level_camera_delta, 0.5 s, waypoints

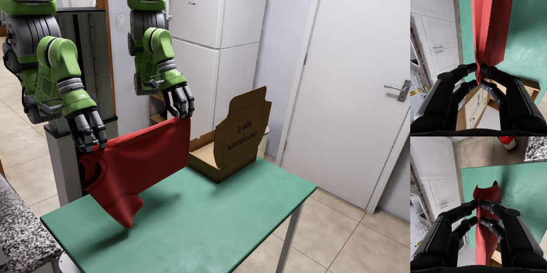R -260 427 685, 39 85 -36, -62 53 58, 0, tips 18 -7 146, 18 9 146, -18 9 146, -18 -8 147. L -40 427 923, 39 85 -36, -62 53 58, 2, tips 19 9 146, 18 -9 147, -18 -8 147, -18 9 147. Base. Camera 747, 4 48 88, 100 -7 0

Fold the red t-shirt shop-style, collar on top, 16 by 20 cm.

R485501514501500501499t500515492i500477488m500477488r500525486 L484502514501499502498t500484492i500524487m500525486r500476487 B500500500
